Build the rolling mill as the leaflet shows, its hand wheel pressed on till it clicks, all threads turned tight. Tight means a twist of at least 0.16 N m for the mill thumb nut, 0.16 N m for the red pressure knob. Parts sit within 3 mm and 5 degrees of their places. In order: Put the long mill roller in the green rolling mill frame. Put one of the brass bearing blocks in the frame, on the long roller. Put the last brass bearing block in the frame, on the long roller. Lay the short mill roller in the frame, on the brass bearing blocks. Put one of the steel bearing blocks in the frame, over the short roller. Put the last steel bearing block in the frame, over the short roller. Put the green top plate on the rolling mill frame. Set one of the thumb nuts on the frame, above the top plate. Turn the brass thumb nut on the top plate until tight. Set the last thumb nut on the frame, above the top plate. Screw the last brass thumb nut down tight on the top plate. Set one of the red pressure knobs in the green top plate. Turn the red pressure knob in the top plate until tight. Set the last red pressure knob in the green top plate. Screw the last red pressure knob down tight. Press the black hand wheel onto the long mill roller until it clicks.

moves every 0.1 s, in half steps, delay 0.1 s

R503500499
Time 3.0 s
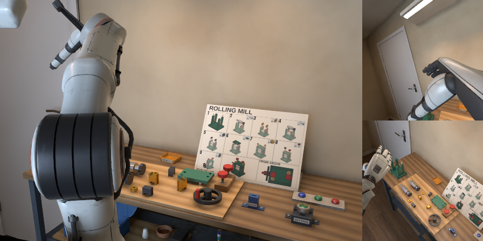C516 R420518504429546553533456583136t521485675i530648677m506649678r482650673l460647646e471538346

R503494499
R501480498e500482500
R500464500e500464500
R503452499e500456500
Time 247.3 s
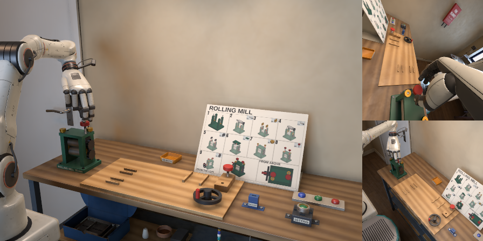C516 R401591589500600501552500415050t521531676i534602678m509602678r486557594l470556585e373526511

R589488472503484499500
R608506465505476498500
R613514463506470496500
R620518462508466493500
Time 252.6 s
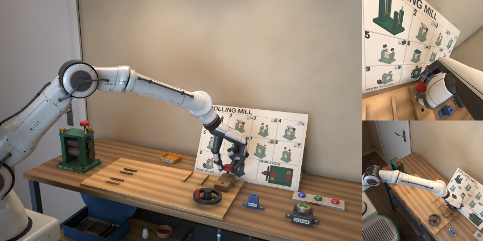C516 R546631549500600500594500535035t522539676i533595678m509595678r486557593l470555584e427538490

Rt500499500i500495500m501500500
Ri500495500m500501500
Rt500507498i500498499m500497499r500500499
Rt501517496i499496498m499493497r500500496l500500497
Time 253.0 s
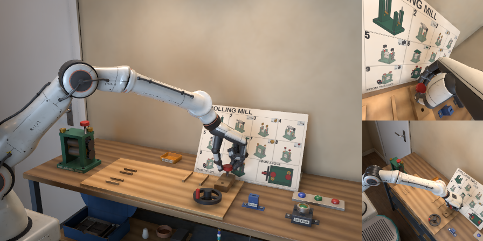C516 R546631549500600500594500535034t521538677i533590678m509594678r486557594l470556584e427538490

Rm500493498l501500496
Rt501515497i499494499m500493498r500500496
Rt501515496i499493498m500492497r500500496l501501496
Rt501515496i499492498r500500496
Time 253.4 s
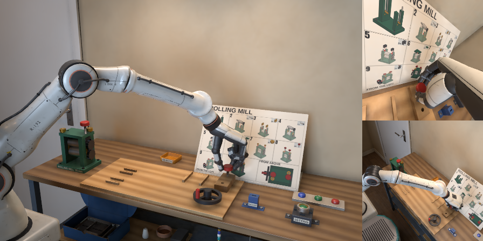C516 R546631549500600500594500535030t522541676i533591678m509593678r486557590l470556581e427538490

Rt501516496m500491497r500500496l500501497
R498494499r500501496l500501497
R498480499t501517496i499492498r499501496l500501497
R498462499r499501496l500501497
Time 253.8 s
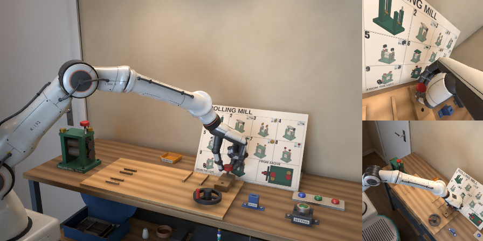C516 R546631549500600500594500535030t522541676i533591678m509593678r486557585l470557577e427538490

R495440502t501518495r499501497l500501497
R488424507500496500500i499491497m499490496
R470416526500488500500t502519494r500502498l500501498
R450422545500480500500t502521494i498490497m499489496
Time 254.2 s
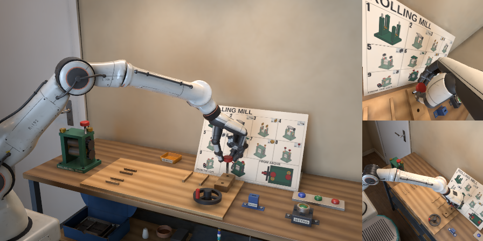C516 R545619550501600501593499536029t522542676i534591678m509593678r486558581l469558573e424535489

R428432561502466496500r500502499
R413444565503454495500r499502499
R408458558503446495500
R403464549504442495500
